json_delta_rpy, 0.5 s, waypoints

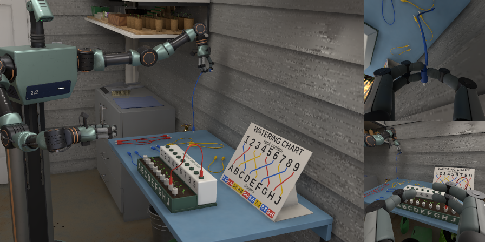R 633 -29 321, 13 99 0, 99 -13 6, 28, tips 0 -23 130, 12 22 131, -12 22 131. L 426 788 415, 28 4 -96, -16 99 -1, 6, tips 0 13 128, 12 -9 130, -12 -11 130. Base. Camera 1946 -1064 842, -65 71 -28, 73 68 2

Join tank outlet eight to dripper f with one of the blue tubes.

{"right": {"position": {"x": -0.4, "y": -3.3, "z": 0.1}, "rotation": {"roll": 0.1, "pitch": 0.0, "yaw": -0.1}, "grip": 0.23, "index": {"index_x": 0.0, "index_y": 0.2, "index_z": 0.1}, "middle": {"middle_x": 0.0, "middle_y": 0.4, "middle_z": 0.0}}, "left": {"position": {"x": 0.0, "y": -2.9, "z": 2.4}, "rotation": {"roll": 0.1, "pitch": 0.0, "yaw": 0.0}, "grip": 0.00, "thumb": {"thumb_x": 0.0, "thumb_y": -12.2, "thumb_z": -7.7}, "index": {"index_x": 0.0, "index_y": 9.9, "index_z": -5.7}, "middle": {"middle_x": 0.0, "middle_y": 11.6, "middle_z": -6.2}}, "base": {"forward": 0.1, "left": 24.7, "turn_left": 4.6}}
